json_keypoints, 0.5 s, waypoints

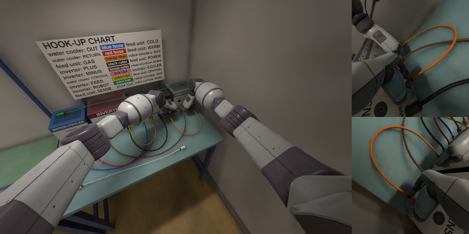R 913 -320 46, 41 -41 -82, -21 83 -52, 1, tips 25 42 133, 27 71 135, 9 56 78. L 862 -116 51, 27 15 -95, -25 96 8, 1, tips 24 -43 133, 27 -71 136, 9 -56 78. Base. Camera 130 -17 736, 70 -15 -69, -21 -98 0
{"right": {"points": [863.8, -271.0, 144.4, 914.7, -328.9, 51.9, 910.4, -311.5, 41.0], "thumb": [25.5, 42.4, 133.2], "index": [27.0, 71.4, 135.4], "middle": [8.9, 56.4, 78.4]}, "left": {"points": [829.8, -134.0, 165.6, 859.2, -105.7, 52.3, 864.4, -125.8, 50.5], "thumb": [24.5, -42.6, 133.2], "index": [26.8, -71.4, 136.4], "middle": [8.9, -56.3, 77.9]}, "base": [0.0, 0.0, 0.000]}

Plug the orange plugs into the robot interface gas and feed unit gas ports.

{"right": {"points": [873.9, -267.8, 147.6, 924.9, -325.2, 54.8, 920.8, -308.6, 44.4], "thumb": [27.5, 63.0, 122.1], "index": [31.0, 52.4, 123.3], "middle": [8.9, 56.3, 78.2]}, "left": {"points": [840.8, -132.5, 163.5, 870.3, -104.6, 50.1, 875.3, -123.9, 48.4], "thumb": [27.5, -63.6, 121.2], "index": [31.8, -50.4, 122.4], "middle": [8.9, -56.3, 78.0]}, "base": [0.1, 0.0, 0.000]}
